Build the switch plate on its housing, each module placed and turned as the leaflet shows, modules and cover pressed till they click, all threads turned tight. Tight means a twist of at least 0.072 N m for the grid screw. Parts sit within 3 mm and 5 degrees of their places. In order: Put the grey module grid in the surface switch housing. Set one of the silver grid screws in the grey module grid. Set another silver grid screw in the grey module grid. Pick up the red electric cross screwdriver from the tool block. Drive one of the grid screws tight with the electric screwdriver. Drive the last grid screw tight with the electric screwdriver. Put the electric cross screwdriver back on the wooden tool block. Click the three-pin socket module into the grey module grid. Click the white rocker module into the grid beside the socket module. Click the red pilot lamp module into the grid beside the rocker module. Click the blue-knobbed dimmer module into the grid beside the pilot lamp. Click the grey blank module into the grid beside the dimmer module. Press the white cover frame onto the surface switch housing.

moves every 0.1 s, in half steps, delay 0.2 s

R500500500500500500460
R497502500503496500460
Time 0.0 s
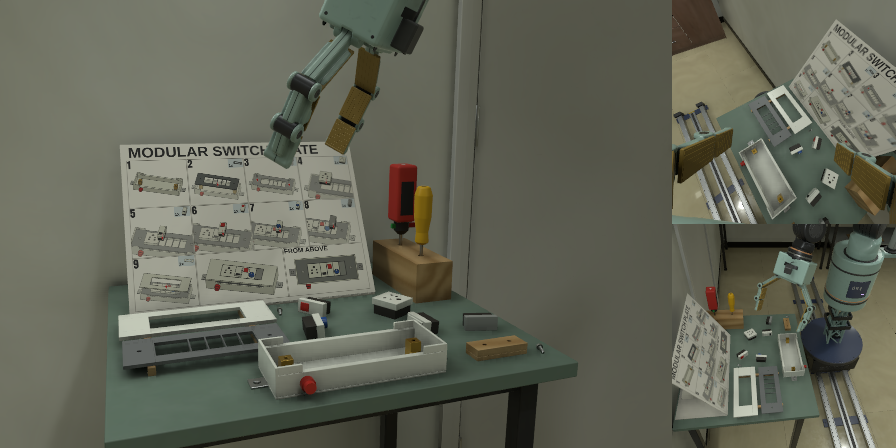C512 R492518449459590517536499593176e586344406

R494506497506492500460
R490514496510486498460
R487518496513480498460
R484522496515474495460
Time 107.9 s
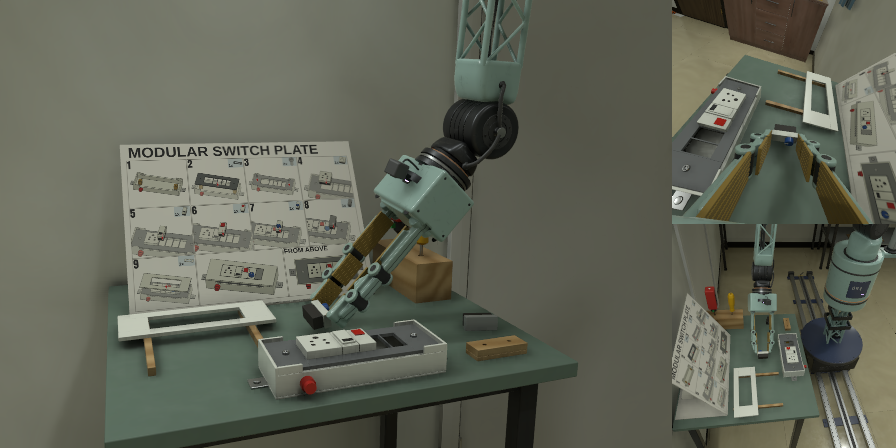C512 R501572466437575480457487589049e570393465

R507486493521468489500
R507486493522470488500
R505486491522470488500
R507486490523472486500
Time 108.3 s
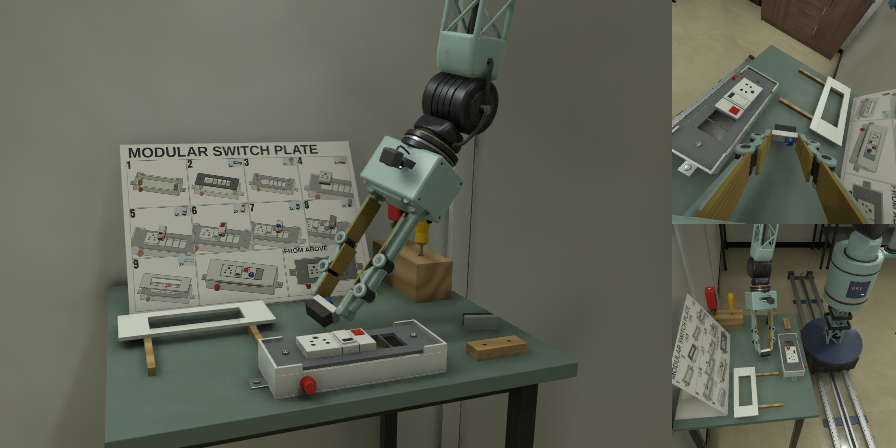C512 R502569464448583478436479574049e571386459

R508488491523472486500
R507488490525472488500
R508490488525472488500
R509490487524472489500
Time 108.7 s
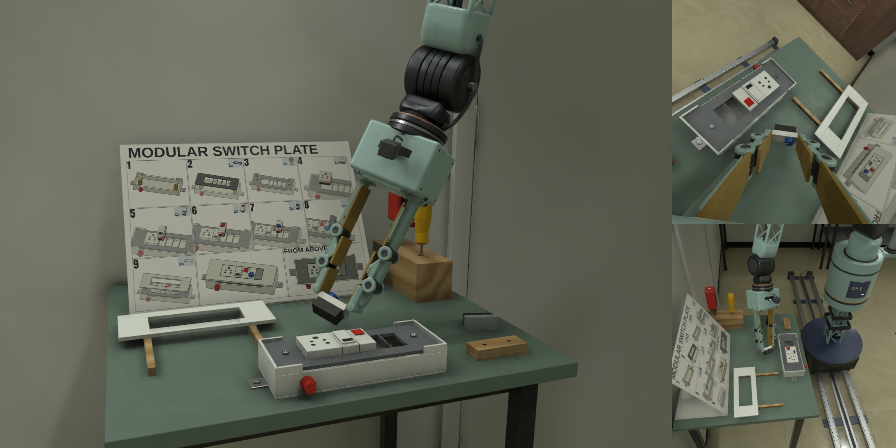C512 R504566462459590482420474554049e569380451

R508490488524472489500
R508490488525472488500
R509492487525472488500
R511490485525472490500
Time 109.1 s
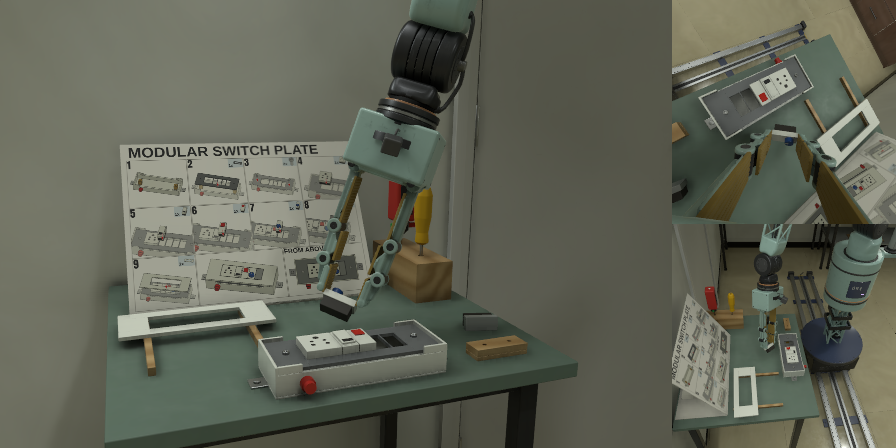C512 R505564460468594491409473531049e567375442

R511492485525472493500
R511494485525472493500
R512494487525470493500
R514494485524470492500
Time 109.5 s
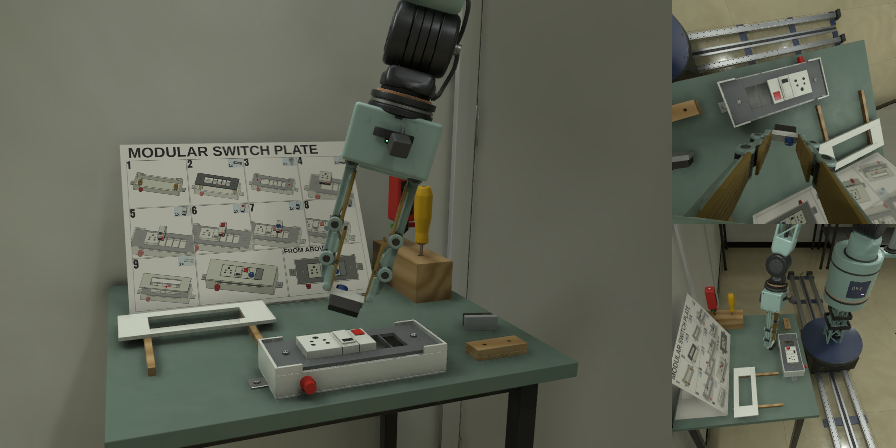C512 R507562458475597502403475507049e566370432

R512494484524470495500
R518498481522468496500
R511494485523466499500
R519500482521466500500
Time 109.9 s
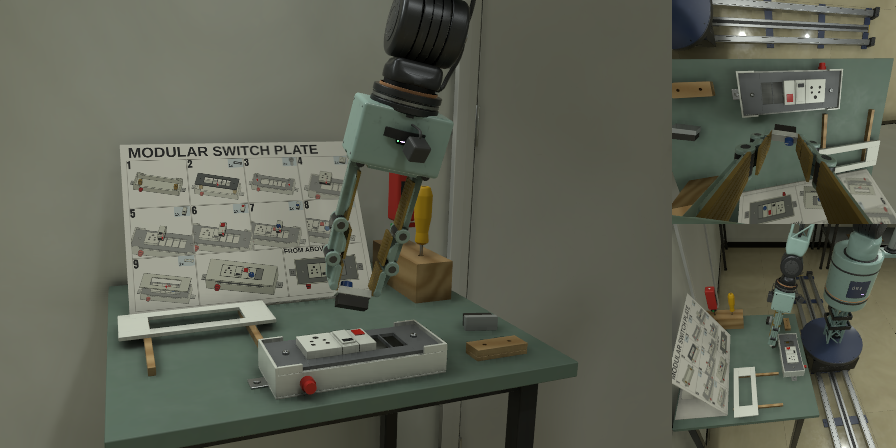C512 R509560455477596513404480481049e564367424

R519496482520464499500
R511494485519464503500
R514496485516464501500
R512496484514464502500
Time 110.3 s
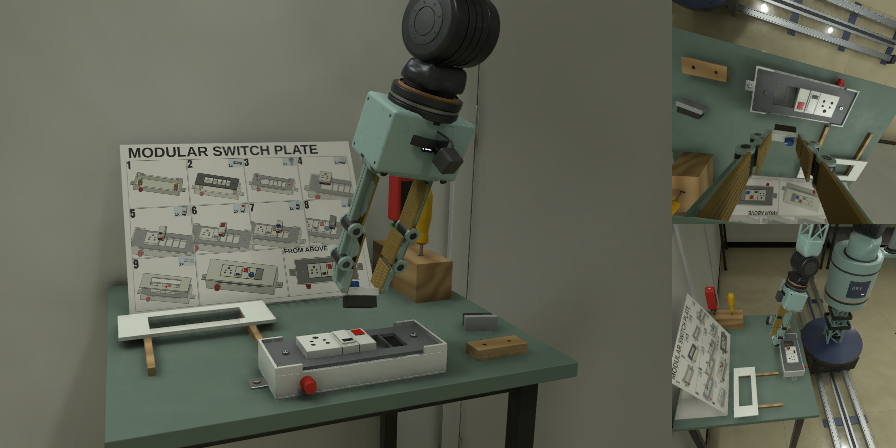C512 R511558452472593522412485454049e563365419

R512494484512464505500
R512494484510462507500
R512496484509462508500
R511498483508462510500
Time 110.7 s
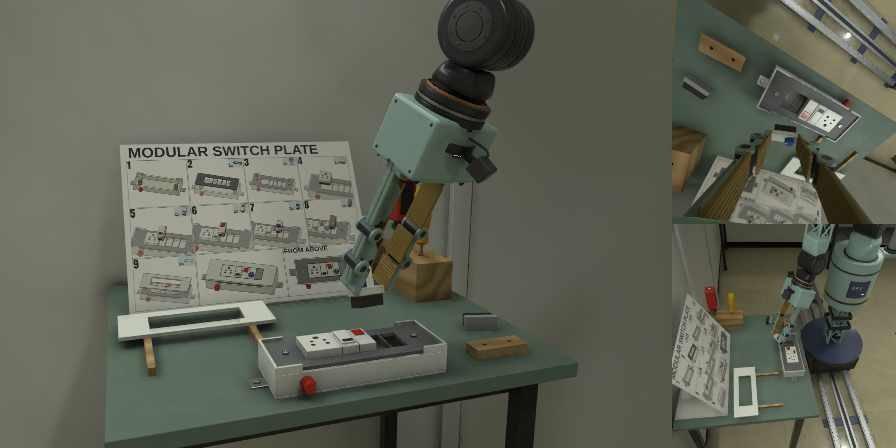C512 R514557449464590525428490431049e564365418

R509498484505462510500
R511500483505460510500
R512500484505460510500
R512502484503460511500
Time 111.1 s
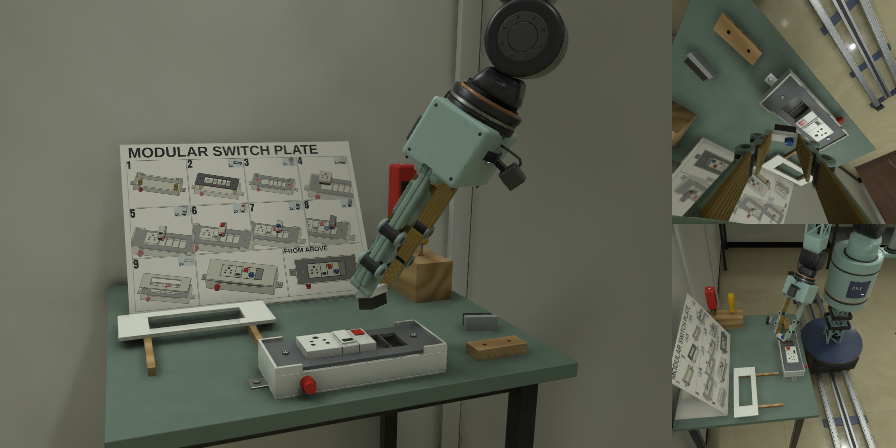C512 R516556445453586519450492414049e566365423

R511504485502462513500
R509506487502462515500
R509508487502462515500
R508508488502462515500
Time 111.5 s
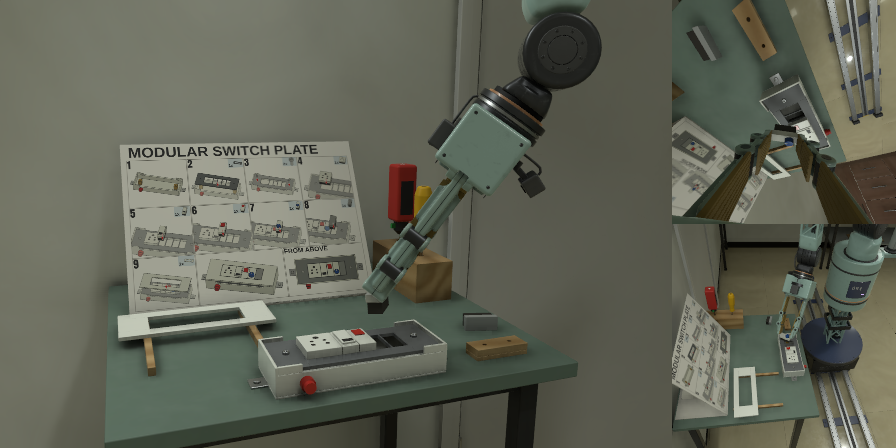C512 R518556442443582509477494403049e568369433

R508512491504462517500
R505514494505462518500
R506516497507462520500
R504516498507464520500
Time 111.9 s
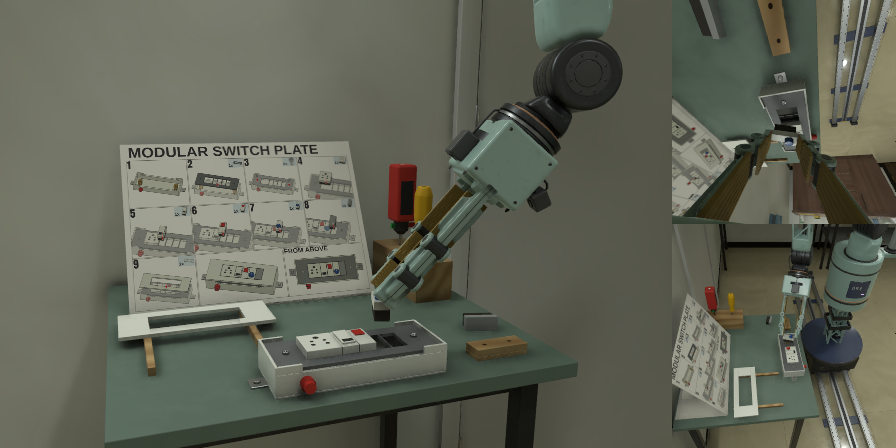C512 R520557439435576496504497400049e570376446

R503516500506470517500
R501514501505478513500
R501510501502488507500
R500508503
